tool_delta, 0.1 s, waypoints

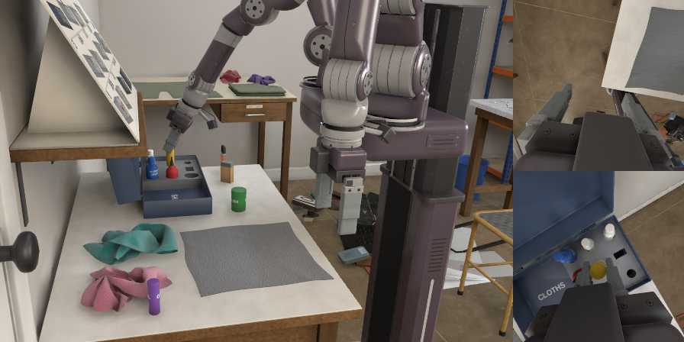R -249 463 1454, -44 90 5, 11 0 99, 28. L 143 352 763, 0 100 0, -24 0 97, 94. Base. Camera 574, 1 35 94, 100 -3 0

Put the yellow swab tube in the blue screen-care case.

R497498505500500500497 L500499500499500501500 B500500500
